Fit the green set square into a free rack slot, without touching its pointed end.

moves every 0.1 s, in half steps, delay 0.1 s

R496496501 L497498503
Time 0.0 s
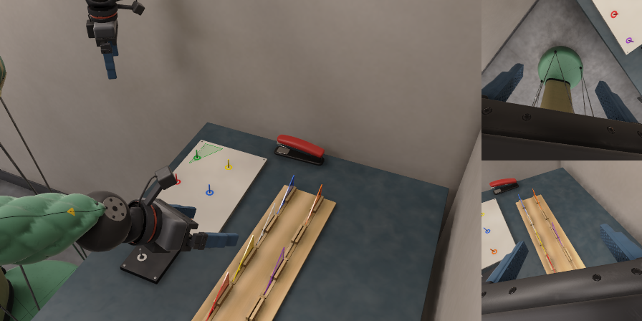C540 R492664394571555545564478426110e362572306 L422662532500600500514500401110e413501600

R496500516501502501500
R495506537504508501500
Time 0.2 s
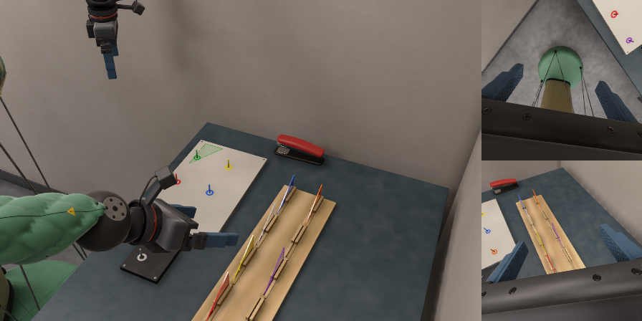C540 R492664395570555545564479426110e363572306 L422662532500600500514500401110e412501601

R494514564507512504500
R494520584510516507500
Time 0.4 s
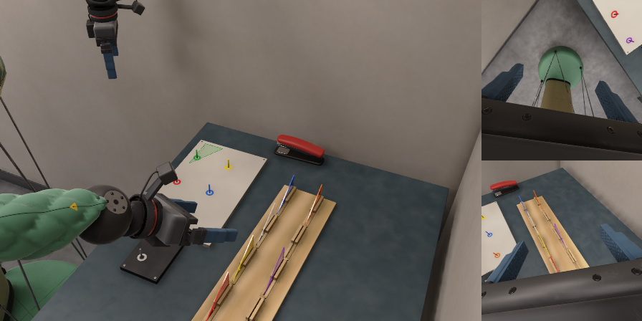C540 R492666402572555543561482423110e365580305 L422662532500600500514500401110e412501601

R494524595510516507500
R494526600511516508500
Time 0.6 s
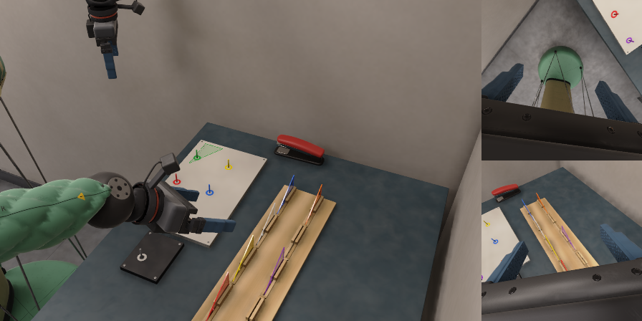C540 R491669412573555541556487418110e369593305 L422662532500600500514500401110e413501601

R493524599510516510500
R493524599510514510500
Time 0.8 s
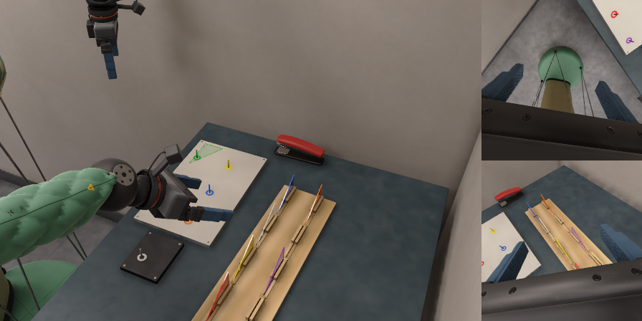C540 R491672422573556539551492415110e374609306 L423662532499600500514500401110e413501601

R494524600510512510500 L496498501
R494526600509510511500
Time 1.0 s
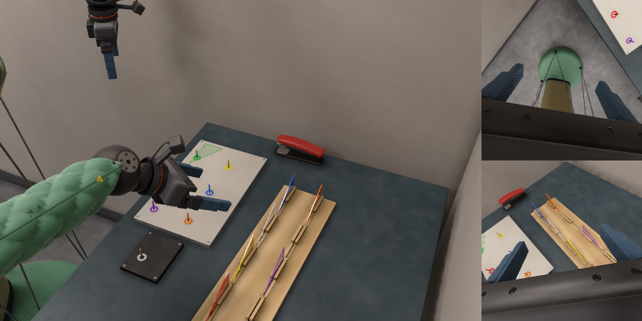C540 R490675433572558538548498412110e379625310 L422662532500600500514500401110e412501600

R493528599507508513500
R493530602506508514500
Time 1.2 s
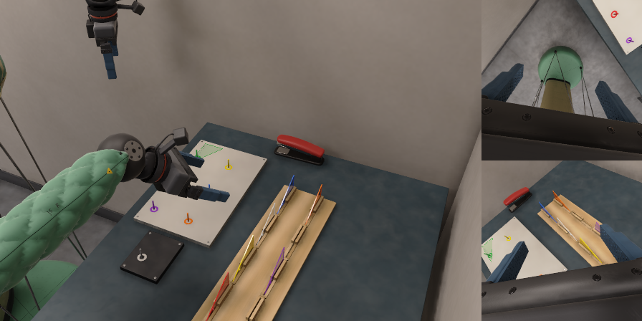C540 R489679443571560537545502411110e385640316 L422662532500600500514500401110e412501600

R493530599503506514500
R494528598502504516460
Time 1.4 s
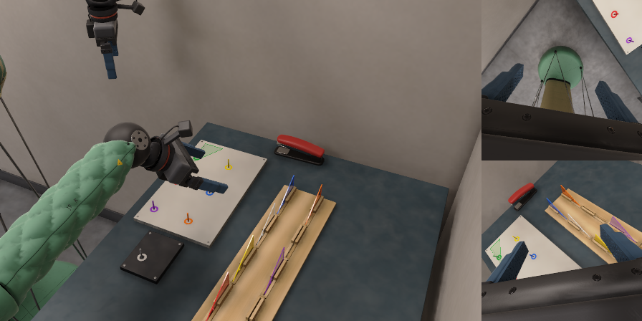C540 R489682454568564536542506410110e392653324 L422662532500600500514500401110e412501600

R491530598500502517500
R490534599497500517500
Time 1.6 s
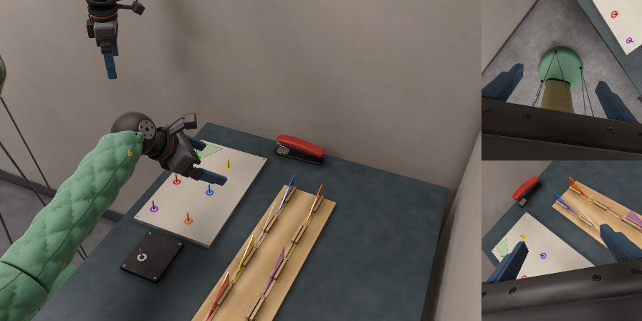C540 R488686465564568536541509409093e399663333 L422662532500600500514500401110e413501600

R491534595496498518500
R491536598495498520500
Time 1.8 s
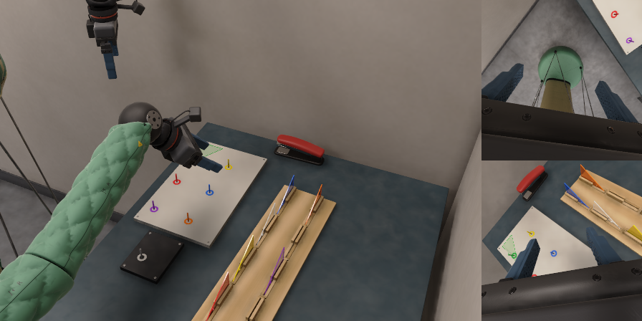C540 R487690475559573535541510409070e406671342 L422662532500600500514500401110e413501600

R492536593490496521500
R490538596489494523500
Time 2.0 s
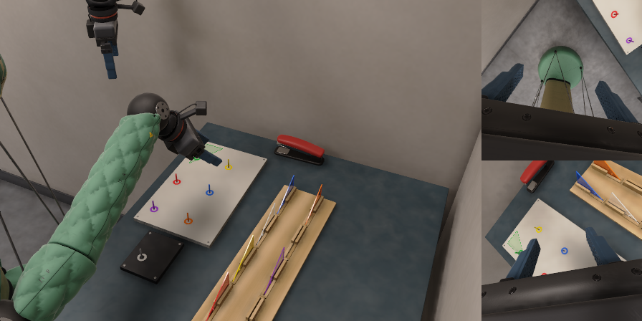C540 R487694485553578533541511409070e413677353 L422662532500600500514500401110e413501600

R488540592488492524500e563542601
R487542593486490526500e562538605
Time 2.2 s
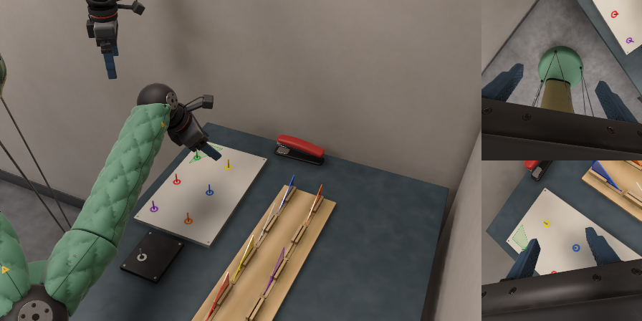C540 R486699495545584531543510410070e419681363 L423662532499600500514500401110e413501600

R488542592483490526500e562530608
R488544589482490524500
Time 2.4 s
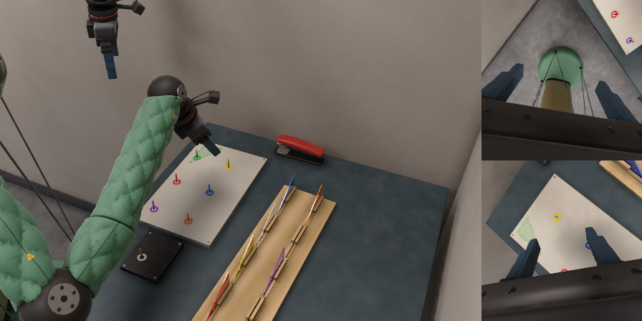C540 R485704505535590527545509411070e426685375 L422662532500600500514500401110e413501600

R487548588480490526500
R487550585479488527500
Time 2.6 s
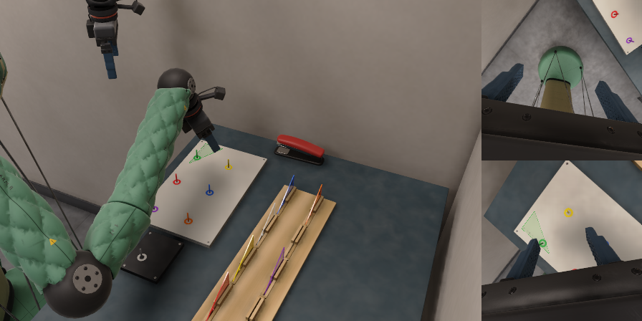C540 R483710514526594521548507413070e432686386 L422662532500600500514500401110e413501599

R488552584476488527500
R489556579473488527500e542510623
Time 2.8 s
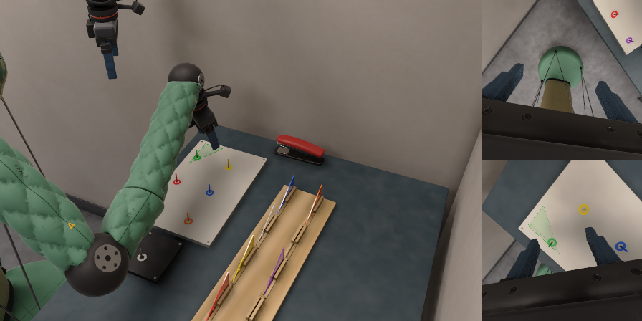C540 R482716524515598514551504414070e437687399 L422662532500600500514500401110e413501599

R488550567476490524500
R489540551482492519500
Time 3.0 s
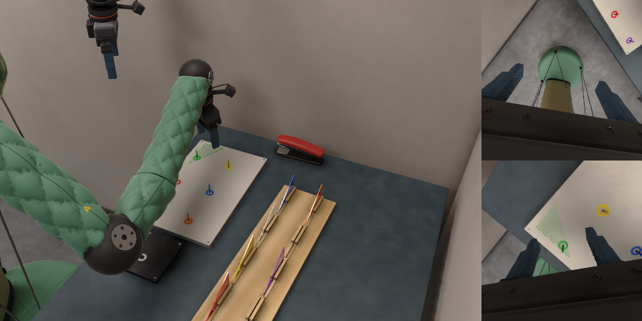C540 R481722531505600505555501416070e440688411 L423662532499600500514500401110e413501599

R495524528490496510500
R496508510
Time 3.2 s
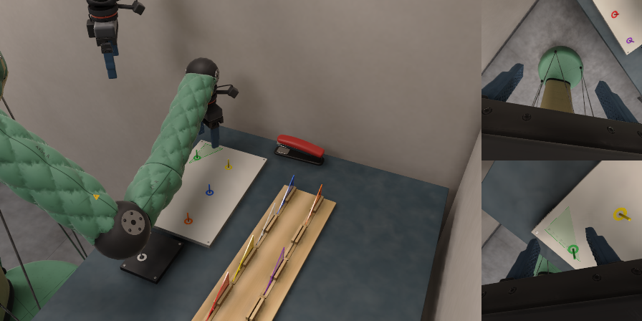C540 R480725535500600500556500417070e442688416 L422662533500600500514500401110e413501599

R497498500500500500500
hold
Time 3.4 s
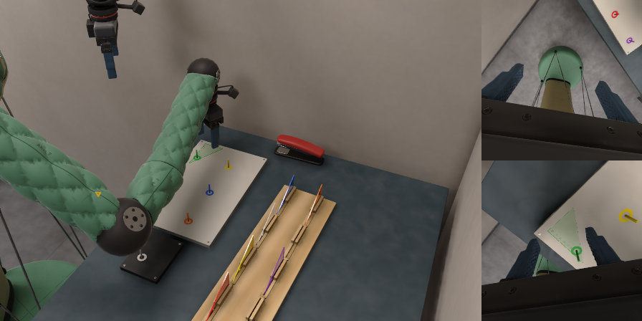C540 R480726535500600500556500417070e442688417 L422662532500600500514500401110e412501599

hold
hold
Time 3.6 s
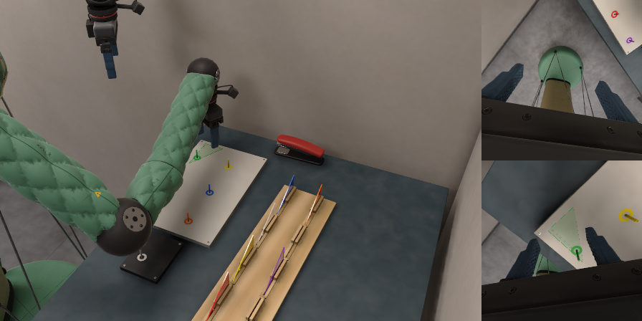C540 R480725535500600500556500417070e442688417 L422662532500600500514500401110e412501599

hold
R500496497
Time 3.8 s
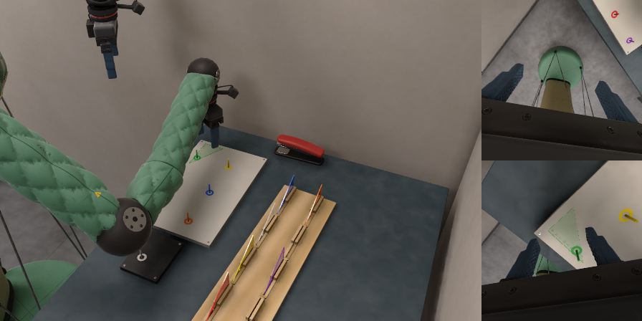C540 R480726535500600500556500417070e442688417 L422662532500600500514500401110e412501599

hold
R497496497
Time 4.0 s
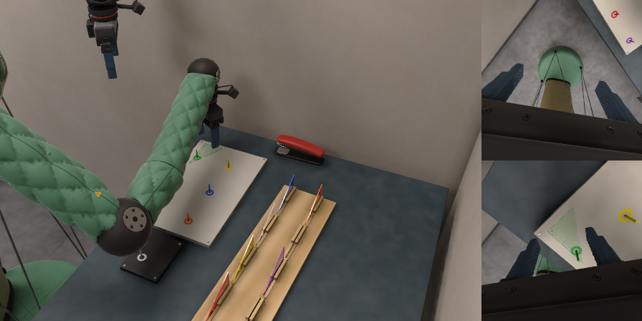C540 R480725535500600500556500417070e442688417 L422662532500600500514500401110e413501599

hold
hold
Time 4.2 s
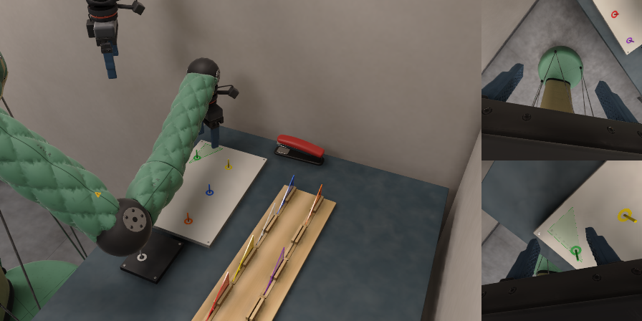C540 R480725535500600500556500417070e442688416 L422662532500600500514500401110e413501599

R499512499
R500526500
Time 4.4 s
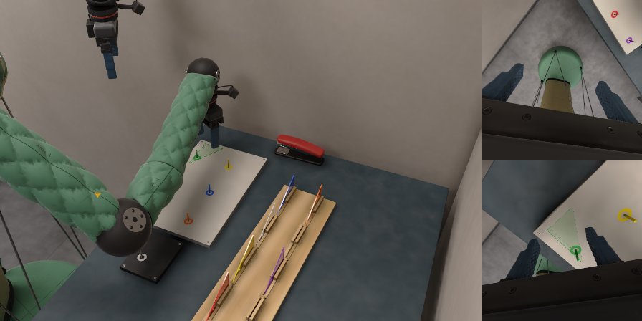C540 R480728535500600500556500417070e441688416 L422662532500600500514500401110e413501599

R499532499
R499526499501500501500
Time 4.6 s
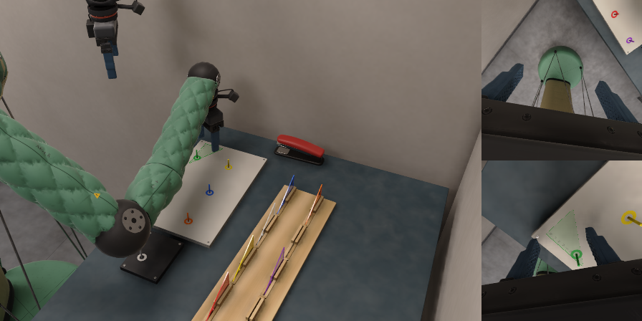C540 R480730535500600500556500417070e441689416 L422662532500600500514500401110e413501599

R499520499
R497512500500500500500
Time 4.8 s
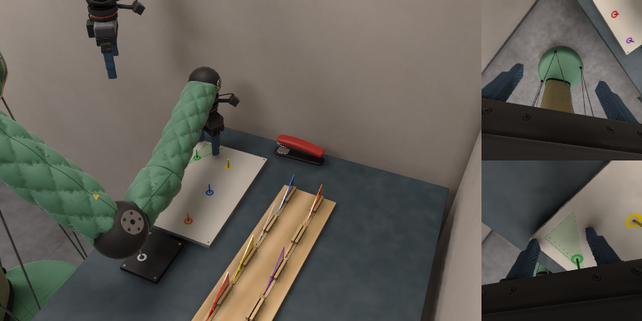C540 R480733535500600500556501417070e440690416 L422662532500600500514500401110e413501599

R497506500
hold
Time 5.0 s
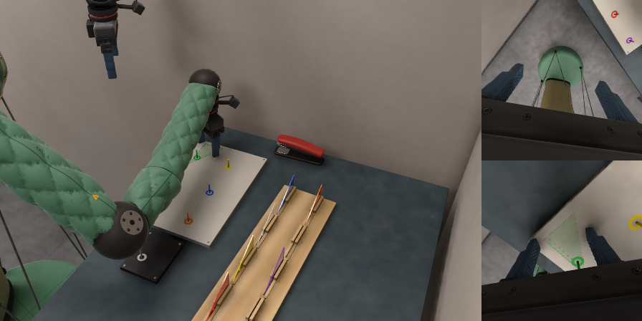C540 R480733535500600500556500417070e440690416 L422662532500600500514500401110e413501599

hold
R499502499500500500460
R499502499500500500460
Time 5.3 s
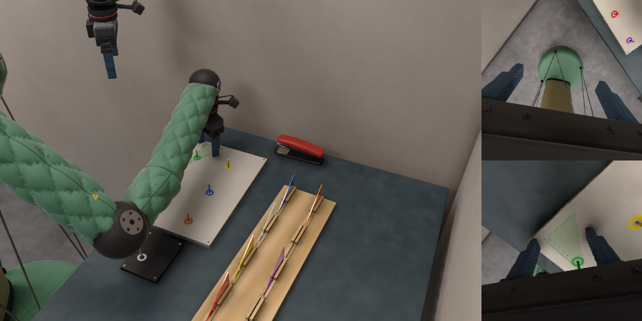C540 R480733535500600500556500417070e440690416 L422662532500600500514500401110e413501599

R499502499500500500460
R497502500500500500460
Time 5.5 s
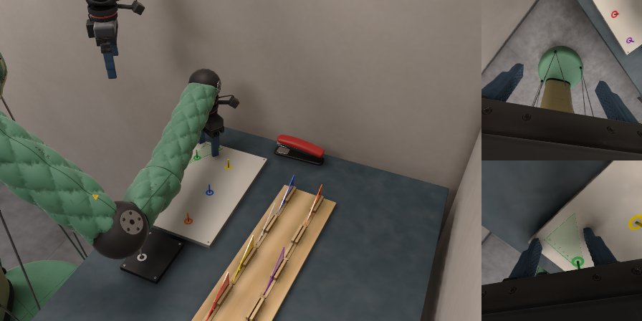C540 R480733535500600500556500417050e440690416 L422662532500600500514500401110e413501599

R497502500500500500490
R497502500500500500490
R499502499500500500490
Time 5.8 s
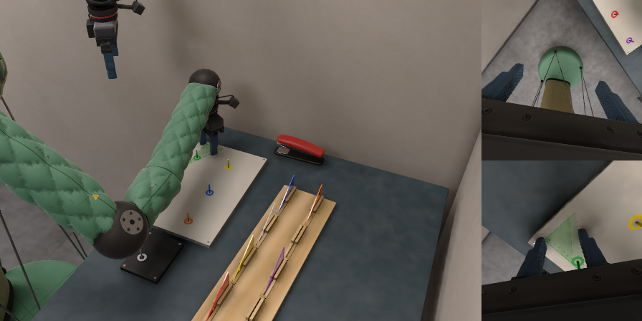C540 R480733535500600500556500417049e440690416 L422662532500600500514500401110e413501599

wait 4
R497492500 L490482462510490501460e528526497
R497484500 L482464424520480503460e546538481
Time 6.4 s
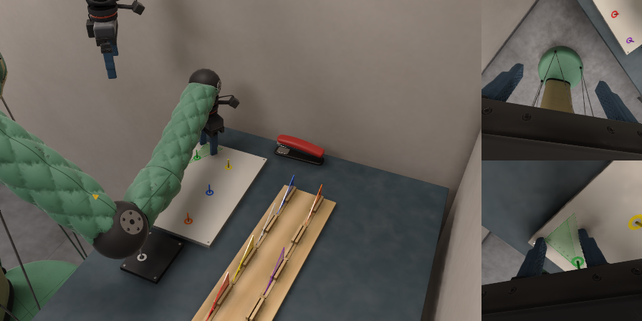C540 R480733535500600500556500417049e440690416 L422662532499600501515501401110e414502599

R499472499 L484454405521476504460e542520446
R499466496 L489452403517474503460e526496419
